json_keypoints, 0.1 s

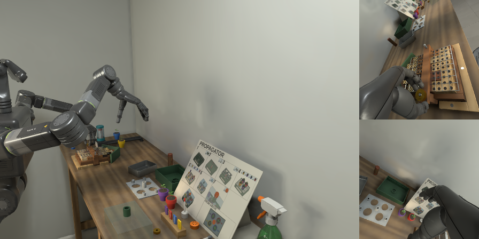R 524 -140 383, 0 0 -100, 100 9 0, 96, tips 15 -12 123, 21 106 124, 4 106 125, -13 107 122, -28 104 102. L 323 499 86, 0 0 -100, -64 77 0, 31, tips 15 -23 124, 24 -69 125, 6 -70 125, -10 -42 57, -22 -41 52. Base. Camera 365 -1448 713, 27 93 -25, 96 -28 -1
{"right": {"points": [524.2, -139.9, 503.0, 466.4, -145.5, 383.0, 581.9, -134.5, 383.0], "thumb": [15.0, -12.1, 123.1], "index": [21.1, 105.7, 124.2], "middle": [4.0, 106.3, 125.3], "ring": [-12.5, 106.7, 121.6], "little": [-28.1, 104.4, 102.2]}, "left": {"points": [323.0, 499.7, 206.0, 306.3, 519.0, 86.0, 338.8, 479.8, 86.0], "thumb": [15.5, -23.3, 124.2], "index": [23.9, -68.8, 125.0], "middle": [6.1, -69.7, 125.2], "ring": [-9.8, -42.4, 56.8], "little": [-21.9, -40.9, 51.6]}, "base": [0.0, 0.0, 0.000]}

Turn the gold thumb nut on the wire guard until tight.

{"right": {"points": [524.5, -140.1, 502.9, 466.6, -145.6, 383.0, 582.1, -134.6, 382.9], "thumb": [14.9, -12.0, 123.1]}, "left": {"points": [322.1, 500.7, 204.8, 296.6, 512.5, 84.9, 346.6, 488.2, 84.7], "thumb": [14.9, -21.1, 124.5], "index": [24.0, -72.2, 125.0], "middle": [6.1, -71.8, 125.2], "ring": [-9.9, -41.2, 60.8], "little": [-20.8, -39.0, 55.1]}, "base": [-0.1, 0.0, 0.000]}
